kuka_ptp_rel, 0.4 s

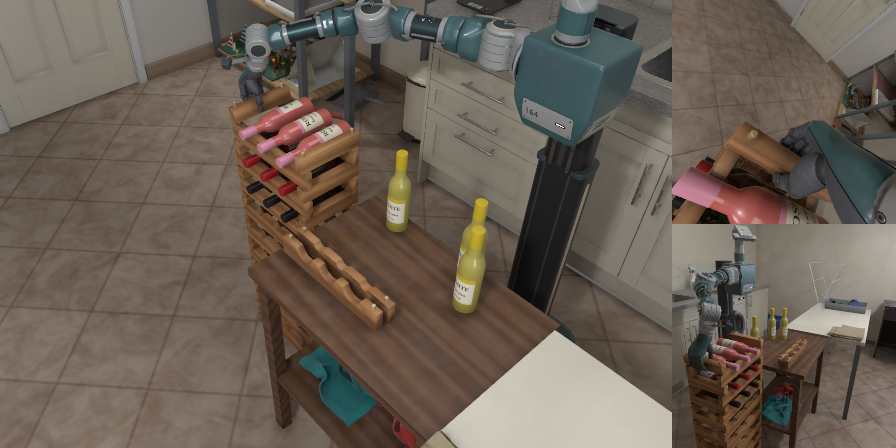R joints 92 74 -116 36 92 -67 56, 402 -750 176, -4 31 -95, -4 -95 -31, 23, tips 13 31 125, 25 68 125, 4 69 124, -12 76 122, -27 77 109. Torso joints 731. Base. Camera 1253 636 1146, -48 -57 -67, -76 65 -1

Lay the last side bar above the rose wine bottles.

PTP_REL {A1 4.91, A2 6.07, A3 -2.61, A4 16.18, A5 -15.83, A6 3.13, A7 15.96}
GRIP(8.2)
